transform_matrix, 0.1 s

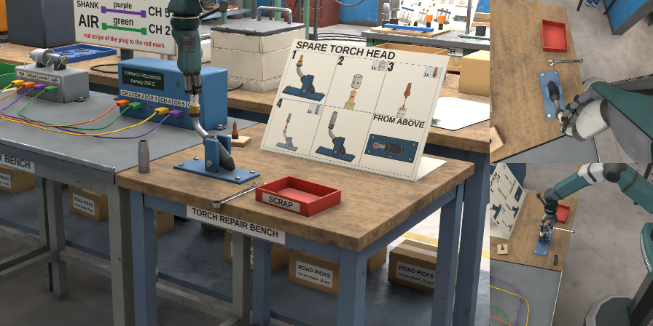R 605 -231 199, 54 25 -80, -73 -33 -60, 9, tips 15 33 124, 24 59 125, 6 55 124. Base. Camera -988 -1070 582, 87 39 -30, 41 -91 1
matrix: 0.419 -0.729 0.541 0.605 -0.908 -0.332 0.255 -0.231 -0.006 -0.598 -0.802 0.199; gripper: 0.009; thumb: 0.015 0.033 0.124; index: 0.024 0.059 0.125; middle: 0.006 0.055 0.124
base: 0.000 0.000 0.000

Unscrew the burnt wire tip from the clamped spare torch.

matrix: 0.814 -0.463 0.350 0.607 -0.580 -0.651 0.490 -0.232 0.001 -0.602 -0.799 0.198; gripper: 0.000; thumb: 0.017 0.046 0.120; index: 0.023 0.052 0.123; middle: 0.006 0.052 0.122
